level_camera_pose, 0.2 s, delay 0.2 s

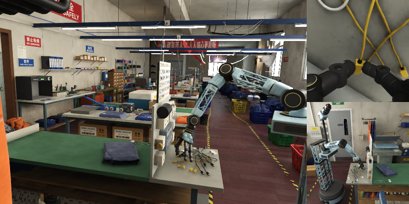R 218 646 1590, -35 91 -21, 61 5 -79, 9, tips 0 -16 175, 30 102 174, 0 16 177, -30 94 177. Base. Camera 702, 0 15 99, 100 -3 0
R554661647465591479561505421009t500500500i500500500m500500500r500500500 B500500500

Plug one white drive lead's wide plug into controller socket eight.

R555661644465591478563505422000t500509497i500505497m500487495
